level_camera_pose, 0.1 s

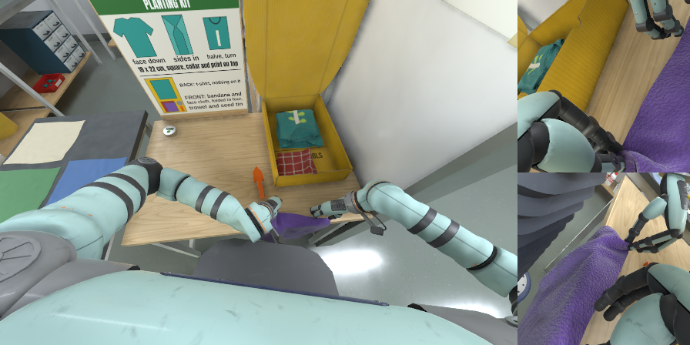R 214 598 176, 0 100 0, -99 0 12, 36, tips 13 15 104, 17 64 106, 3 64 105. L 44 594 189, 0 100 0, -49 0 -87, 0, tips 13 -31 105, 18 -43 106, 4 -42 105. Base. Head 7 55. Camera 1411, -1 86 51, 100 1 0
R553650294500600500401500512036t500500500i500500500m500500500 L511649297500600500451500413000t500500500i500500500m500500500 B500500500 E500500

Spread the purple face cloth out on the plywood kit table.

R553650294500600500400500509036 Lt501487496i499508497m500503499
